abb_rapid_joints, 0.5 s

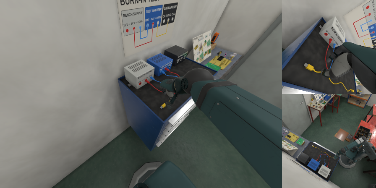R joints -62 -8 112 36 -24, 274 411 1060, 26 -4 -97, 15 99 0, 15, tips 15 25 124, 15 68 125, 6 43 75. Torso joints 493. Base. Head 55 50. Camera -16 236 1441, 37 53 -77, 82 -57 0
MoveAbsJ [-62.5,-7.9,112.5,35.8,-24.2], vmax, fine, tool0;
g_MoveTo 15.3;
Set_thumb [15.3,25.3,124.3];
Set_index [15.4,68.1,125.4];
Set_middle [6.3,43.1,74.7];
Set_torso [493.0];
Set_base [0.0,0.0,0.0];
Set_head [55.0,49.9];

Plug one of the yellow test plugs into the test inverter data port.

MoveAbsJ [-61.6,-6.0,117.5,29.2,-22.6], vmax, fine, tool0;
g_MoveTo 15.0;
Set_thumb [15.5,24.6,124.1];
Set_index [15.2,67.5,125.0];
Set_middle [6.2,43.2,74.7];
Set_base [-0.2,0.0,0.0];
Set_head [54.9,49.9];
